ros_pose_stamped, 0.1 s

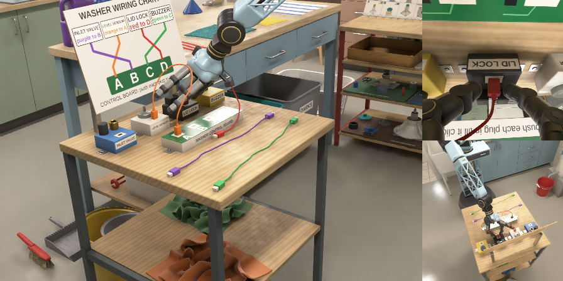R 1002 -88 72, 57 3 -82, 6 99 8, 29, tips 0 -27 176, 30 120 161, 0 25 178, -30 124 157. Base. Camera 40 1140 619, 53 -74 -41, -82 -57 -5
pose: {position: {x: 1.0024, y: -0.0876, z: 0.0722}, orientation: {x: 0.040, y: 0.953, z: 0.030, w: 0.300}}
gripper: {position: 0.0286}
thumb: {thumb_x: 0.0000, thumb_y: -0.0273, thumb_z: 0.1760}
index: {index_x: 0.0303, index_y: 0.1200, index_z: 0.1611}
middle: {middle_x: 0.0000, middle_y: 0.0246, middle_z: 0.1781}
ring: {ring_x: -0.0303, ring_y: 0.1242, ring_z: 0.1572}
base: {forward: 0.0000, left: 0.0000, turn_left: 0.000}

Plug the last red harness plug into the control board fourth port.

pose: {position: {x: 0.9759, y: -0.0885, z: 0.0785}, orientation: {x: 0.040, y: 0.953, z: 0.030, w: 0.298}}
gripper: {position: 0.0282}
thumb: {thumb_x: 0.0000, thumb_y: -0.0276, thumb_z: 0.1760}
index: {index_x: 0.0303, index_y: 0.1232, index_z: 0.1579}
middle: {middle_x: 0.0000, middle_y: 0.0248, middle_z: 0.1781}
ring: {ring_x: -0.0303, ring_y: 0.1243, ring_z: 0.1572}
